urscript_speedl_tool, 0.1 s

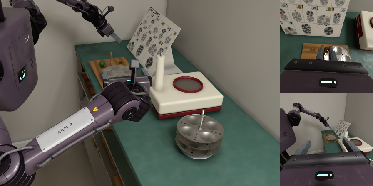R -30 470 879, -18 9 98, 98 -2 18, 110. L -89 645 1584, 65 73 22, 31 0 -95, 17. Base. Camera 837, 2 52 85, 100 -4 0

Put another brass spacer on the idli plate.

speedl(in_tool([0.000, 0.000, 0.000, 0.00, 0.00, 0.00]), a=5) # right
rq_move(0) # right
speedl(in_tool([0.043, 0.226, -0.038, -0.20, 0.03, 0.19]), a=5) # left
rq_move(255) # left
set_base([0.000, 0.000, 0.00])
